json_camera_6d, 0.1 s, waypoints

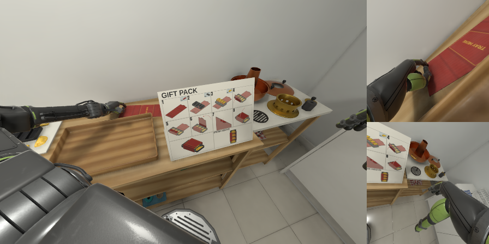R 387 46 273, 0 69 72, 40 -66 63, 96, tips 15 -12 123, 21 106 124, 4 106 125, -13 107 122, -28 104 102. L -388 -48 762, 0 49 87, 2 87 -49, 0, tips 32 -78 95, 28 -108 122, 5 -40 64, -10 -38 59, -22 -37 55. Base. Head 23 46. Camera 515, 0 -69 -73
{"right": {"position": [0.387, 0.046, 0.273], "rotation": [-0.917, -0.288, 0.275, 0.398, -0.663, 0.634], "gripper": 0.096, "thumb": [0.015, -0.012, 0.123], "index": [0.021, 0.106, 0.124], "middle": [0.004, 0.106, 0.125], "ring": [-0.013, 0.107, 0.122], "little": [-0.028, 0.104, 0.102]}, "left": {"position": [-0.388, -0.048, 0.762], "rotation": [1.000, -0.017, 0.011, 0.020, 0.874, -0.485], "gripper": 0.000, "thumb": [0.032, -0.078, 0.095], "index": [0.028, -0.108, 0.122], "middle": [0.005, -0.040, 0.064], "ring": [-0.010, -0.038, 0.059], "little": [-0.022, -0.037, 0.055]}, "base": [0.000, 0.000, 0.000], "head": [0.410, 0.811]}

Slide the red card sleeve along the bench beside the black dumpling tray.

{"right": {"position": [0.387, 0.046, 0.274], "rotation": [-0.917, -0.289, 0.274, 0.398, -0.664, 0.633], "gripper": 0.096, "thumb": [0.015, -0.012, 0.123], "index": [0.021, 0.106, 0.124], "middle": [0.004, 0.106, 0.125], "ring": [-0.013, 0.107, 0.122], "little": [-0.028, 0.104, 0.102]}, "left": {"position": [-0.394, -0.060, 0.749], "rotation": [1.000, -0.022, 0.020, 0.029, 0.867, -0.497], "gripper": 0.000, "thumb": [0.032, -0.079, 0.095], "index": [0.027, -0.101, 0.124], "middle": [0.005, -0.039, 0.065], "ring": [-0.010, -0.038, 0.058], "little": [-0.022, -0.037, 0.054]}, "base": [0.000, 0.000, 0.000], "head": [0.410, 0.811]}
